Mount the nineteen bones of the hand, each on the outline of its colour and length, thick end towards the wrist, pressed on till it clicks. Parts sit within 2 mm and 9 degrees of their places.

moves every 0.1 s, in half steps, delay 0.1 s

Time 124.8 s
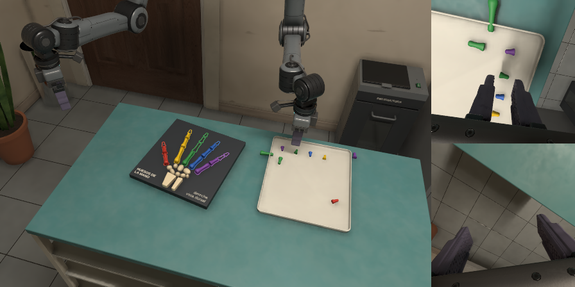C545 R383680475500600500546499411094e432645548 L576708454500600500519500598027e577657541

L602502497501416498500
L605500496501414498500
L605500496501414498500
L602502497501416498500
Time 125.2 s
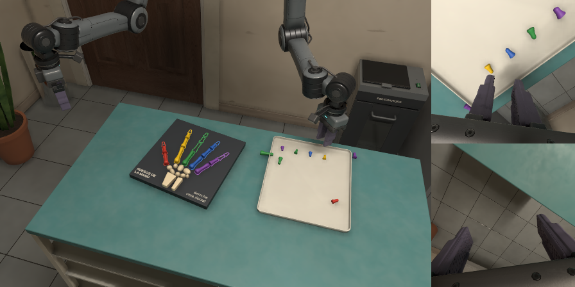C545 R383680475500600500546499411094e432645548 L599709454500600500454500589027e576658536

L597504500500418500500
L591508500500424500500
L575518498501438498500
L558526499501454498500
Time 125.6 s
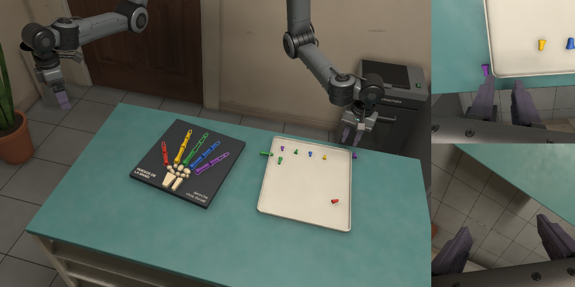C545 R383680475500600500546499411094e432645548 L621710454500600500411500546027e580659527

L532528500500472500500
L515524501501488498500
L504518501
L500510500500500500500
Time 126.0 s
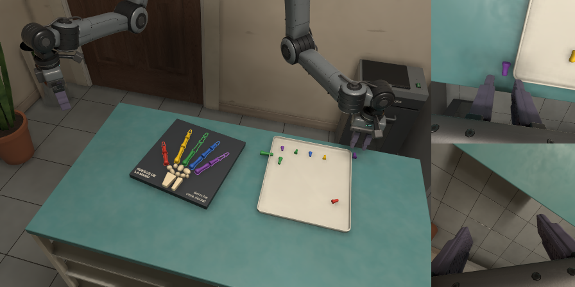C545 R383680475500600500546500411094e432645548 L627716454500600500404500529027e578659519

L500504500
hold
hold
L499500496500500500473
L497500490
